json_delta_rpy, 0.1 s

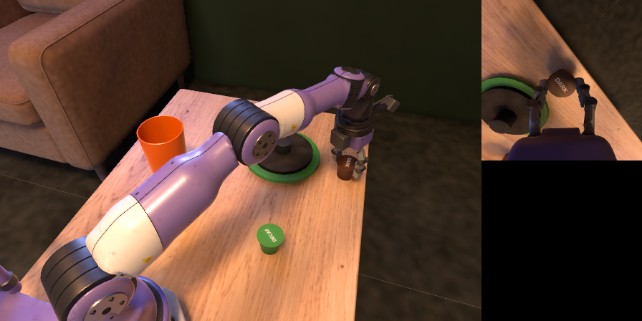R 431 -253 38, 14 -8 -99, -61 -79 -2, 46. Camera -89 -204 529, 67 24 -71, 32 -95 -3

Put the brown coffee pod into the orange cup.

{"arm": {"position": {"x": -0.8, "y": 0.2, "z": 7.1}, "grip": 0.54}}
